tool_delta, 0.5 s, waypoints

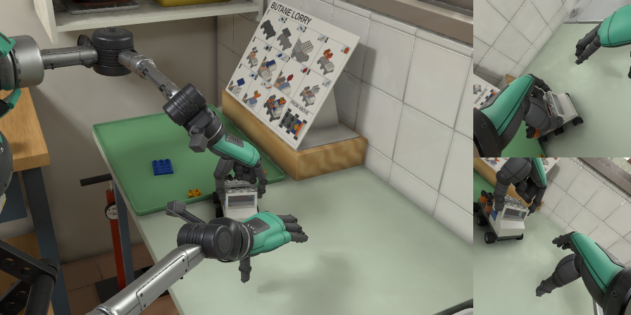R 62 609 725, 22 92 32, 68 -38 63, 96, tips 15 -12 123, 21 106 124, 4 106 125, -13 107 122, -28 104 102. L 15 573 862, 0 100 2, -99 0 -12, 37, tips 14 -12 124, 13 -84 125, 7 -45 63, -10 -43 56, -22 -42 51. Base. Camera 674, 1 49 87, 100 -1 0

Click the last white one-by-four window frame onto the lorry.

R500501501500500500500r500500500 L498500500500500499485t502465492i506535492m500500500r500501500l501501501 B500500500
